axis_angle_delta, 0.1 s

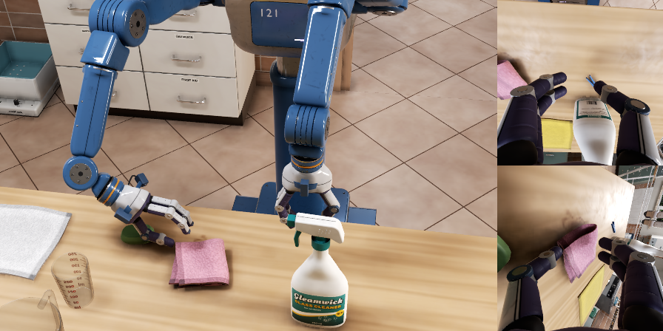R 637 -163 58, 2 79 -61, 1 61 79, 54, tips 0 -36 146, 12 35 147, -12 35 147. L 623 111 126, 0 0 -100, 0 100 0, 40, tips 0 30 145, 12 -28 147, -12 -28 147. Camera 1586 227 1113, -73 -17 -66, -19 98 -5

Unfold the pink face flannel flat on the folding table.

right position: -0.1 -0.1 -0.4; rotation: 0.94 0.01 0.35 4.8; gripper: 5.5; thumb: 0.0 0.0 0.0; index: 0.0 0.1 0.0; middle: 0.0 0.0 0.0
left position: 0.1 0.0 0.0; gripper: 4.0; thumb: 0.0 0.0 0.0; index: 0.0 0.0 0.0; middle: 0.0 0.0 0.1
